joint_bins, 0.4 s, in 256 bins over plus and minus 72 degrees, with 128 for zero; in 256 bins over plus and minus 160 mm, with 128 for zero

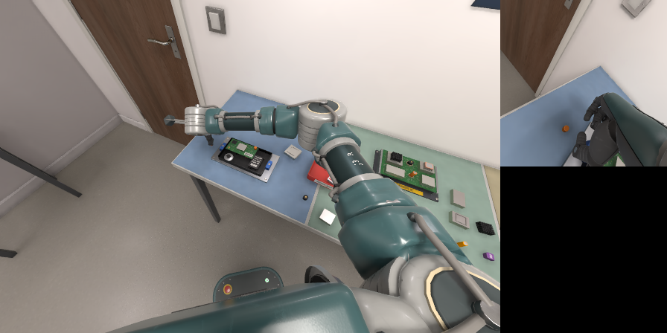R joints 77 14 -95 80 39 -80 94, 635 34 44, 3 -1 -100, 94 -33 4, 11, tips 18 29 106, 17 66 108, 6 43 74, -10 40 66, -22 39 60. Torso joints 730. Base. Head -11 57. Camera 124 -15 586, 54 -10 -84, -19 -98 0

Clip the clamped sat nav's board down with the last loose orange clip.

122 113 130 106 126 117 145 30 128 128 128 128 128 128 128 128 128 128 128 128 128 128 128 128 128 128 128 128 128
